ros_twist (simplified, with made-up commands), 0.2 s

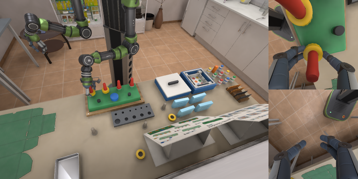R 396 -390 212, 0 0 -100, -37 93 0, 37, tips 0 -28 146, 12 27 147, -12 26 147. L 442 140 98, -1 0 -100, 90 44 -1, 44, tips 0 31 145, 12 -29 146, -12 -30 146. Base. Camera 778 655 814, -56 -29 -78, -50 86 4

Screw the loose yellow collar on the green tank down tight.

right_twist: {linear: {x: 0.000, y: 0.002, z: 0.001}, angular: {x: 0.00, y: 0.00, z: 0.00}}
right_gripper: {position: 0.038}
right_thumb: {thumb_x: 0.000, thumb_y: 0.000, thumb_z: 0.000}
right_index: {index_x: 0.000, index_y: 0.000, index_z: 0.000}
right_middle: {middle_x: 0.000, middle_y: 0.000, middle_z: 0.000}
left_twist: {linear: {x: 0.001, y: -0.002, z: -0.001}, angular: {x: 0.01, y: -0.01, z: -1.41}}
left_gripper: {position: 0.029}
left_thumb: {thumb_x: 0.000, thumb_y: 0.000, thumb_z: 0.000}
left_index: {index_x: 0.000, index_y: 0.000, index_z: 0.000}
left_middle: {middle_x: 0.000, middle_y: 0.000, middle_z: 0.000}
cmd_vel: {linear: {x: 0.000, y: 0.000}, angular: {z: 0.00}}
